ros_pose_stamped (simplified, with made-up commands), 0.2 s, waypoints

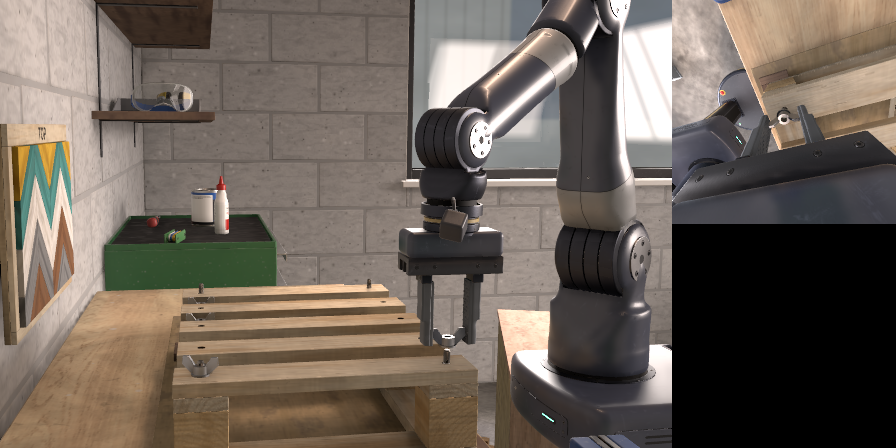R 363 207 167, 0 0 -100, 100 1 0, 40. Base. Camera 634 1034 403, -16 -98 -13, -99 17 1
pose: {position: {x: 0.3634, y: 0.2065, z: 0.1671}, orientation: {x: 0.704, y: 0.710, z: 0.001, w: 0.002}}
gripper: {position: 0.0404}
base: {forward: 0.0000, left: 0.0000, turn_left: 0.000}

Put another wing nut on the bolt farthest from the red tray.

pose: {position: {x: 0.3634, y: 0.2064, z: 0.1611}, orientation: {x: 0.705, y: 0.709, z: 0.002, w: 0.004}}
gripper: {position: 0.0284}
base: {forward: 0.0000, left: -0.0001, turn_left: 0.000}
